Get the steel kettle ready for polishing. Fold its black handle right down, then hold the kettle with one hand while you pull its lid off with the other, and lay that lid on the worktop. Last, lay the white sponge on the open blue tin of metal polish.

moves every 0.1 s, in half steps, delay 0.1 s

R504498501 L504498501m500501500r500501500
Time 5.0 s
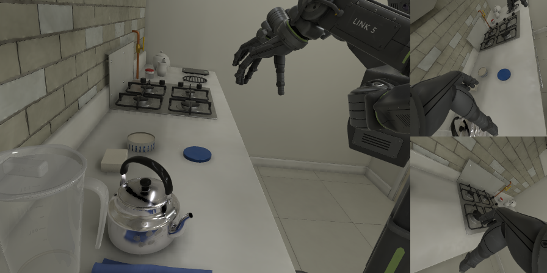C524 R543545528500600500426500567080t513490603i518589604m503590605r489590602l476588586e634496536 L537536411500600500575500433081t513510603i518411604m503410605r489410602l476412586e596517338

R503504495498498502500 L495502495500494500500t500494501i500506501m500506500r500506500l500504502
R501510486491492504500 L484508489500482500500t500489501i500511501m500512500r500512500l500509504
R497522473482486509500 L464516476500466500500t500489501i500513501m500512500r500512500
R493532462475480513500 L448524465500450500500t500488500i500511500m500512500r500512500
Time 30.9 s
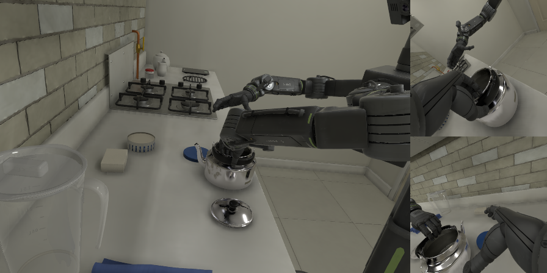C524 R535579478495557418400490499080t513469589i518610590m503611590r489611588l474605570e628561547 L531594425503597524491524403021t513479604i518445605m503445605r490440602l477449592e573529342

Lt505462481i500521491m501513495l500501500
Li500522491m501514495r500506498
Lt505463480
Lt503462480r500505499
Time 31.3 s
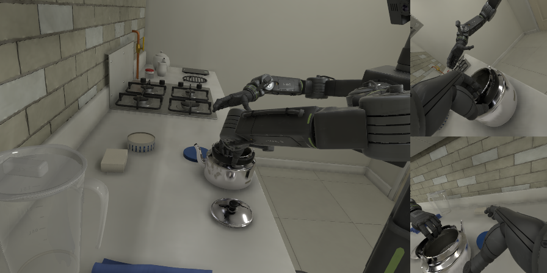C524 R535579478495557418400490499080t513469589i518610590m503611590r489611588l474605570e628561547 L531594425503597524491524403019t514477604i522446605m504447605r490441602l477449592e573529342

hold
Le503522495
Le505536493
Le511548488
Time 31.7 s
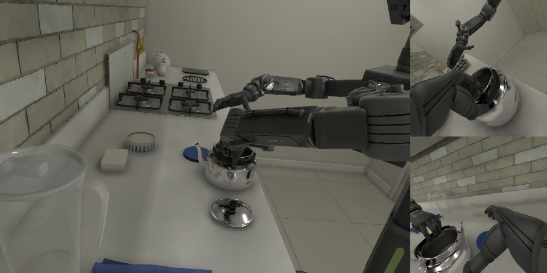C524 R535579478495557418400490499080t513469589i518610590m503611590r489611588l474605570e628561547 L531594425503597524491524403019t514478604i524447605m504447605r490441602l477449592e573530342

Lt504461479e510548490
L504494501e507544493
L506480501502498500500i493522490m500512494e511528494
L508462502502494500500
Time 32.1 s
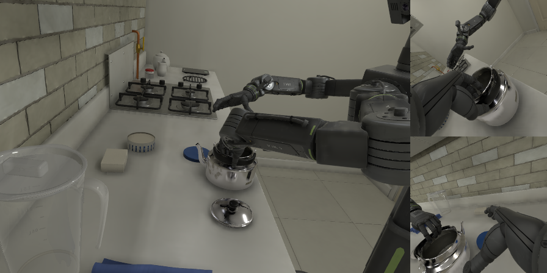C524 R535579478495557418400490499080t513469589i518610590m503611590r489611588l474605570e628561546 L531594425503597524491524403019t514478604i524447605m504447605r490440602l477449592e575538340

L510438500502488500500
L511422498500484500500t504463480i501523490m501514493r500505499
L507414493502482500500t502465481r500503500
L501420486502478500500t500466482i503526488r500503500
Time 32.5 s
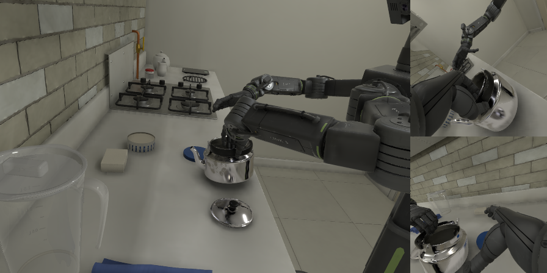C524 R535579478495557418400490499080t513469589i518610590m503611590r489611588l474605570e628561547 L532586425501597524497524403017t517474603i514443606m503446605r490445601l477449592e579538339

L486436477502466500500
L474452468502454500500t500465482r500506498
L462468456502442500500
L453480448502436502500
